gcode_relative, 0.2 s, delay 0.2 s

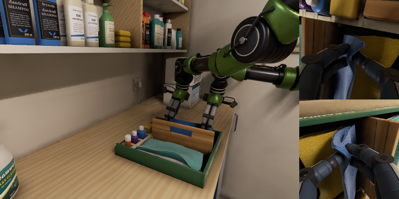R 378 -136 93, 10 47 -88, 0 88 47, 0, tips 0 -14 145, 12 2 146, -12 4 147. L 537 -144 93, 18 46 -87, 4 -89 -46, 0, tips 0 11 144, 12 -6 147, -12 -6 145. Base. Camera 292 553 386, 43 -86 -27, -89 -45 2

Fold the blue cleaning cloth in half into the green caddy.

T1 G91 G1 X-0.6 Y-6.0 Z-3.6
T2 G91 G1 X-0.5 Y-5.6 Z-3.8 A-0.2 B-0.2 C0.0 S0.0
